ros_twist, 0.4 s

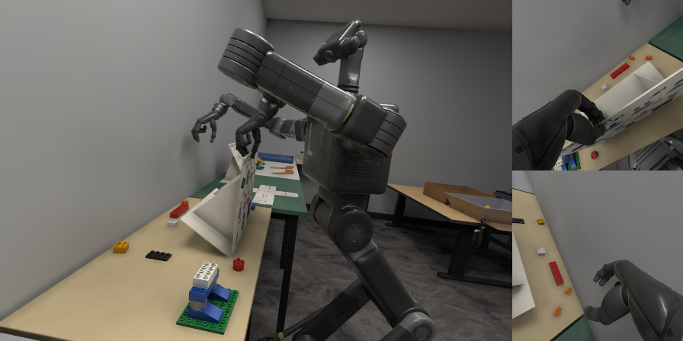R 460 -437 312, -1 1 -100, 92 39 0, 49, tips 15 15 124, 24 79 125, 6 79 125, -10 40 66, -21 39 59. L 274 -100 295, -15 3 -99, -97 21 15, 0, tips 15 -37 124, 22 -50 125, 6 -50 123, -10 -43 56, -22 -42 51. Base. Camera 341 780 390, -11 -98 -16, -99 9 10

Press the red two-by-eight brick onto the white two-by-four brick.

right_twist: {linear: {x: 0.007, y: 0.012, z: -0.023}, angular: {x: 0.00, y: 0.00, z: -0.07}}
right_gripper: {position: 0.046}
right_thumb: {thumb_x: 0.000, thumb_y: 0.007, thumb_z: 0.000}
right_index: {index_x: 0.000, index_y: -0.003, index_z: 0.000}
right_middle: {middle_x: 0.000, middle_y: 0.000, middle_z: 0.000}
right_ring: {ring_x: 0.000, ring_y: 0.000, ring_z: 0.000}
right_little: {little_x: 0.000, little_y: 0.000, little_z: 0.000}
left_twist: {linear: {x: 0.001, y: 0.000, z: 0.000}, angular: {x: 0.00, y: 0.00, z: 0.00}}
left_gripper: {position: 0.000}
left_thumb: {thumb_x: 0.000, thumb_y: 0.000, thumb_z: 0.000}
left_index: {index_x: 0.000, index_y: 0.000, index_z: 0.000}
left_middle: {middle_x: 0.000, middle_y: 0.000, middle_z: 0.000}
left_ring: {ring_x: 0.000, ring_y: 0.000, ring_z: 0.000}
left_little: {little_x: 0.000, little_y: 0.000, little_z: 0.000}
cmd_vel: {linear: {x: 0.000, y: 0.000}, angular: {z: 0.000}}
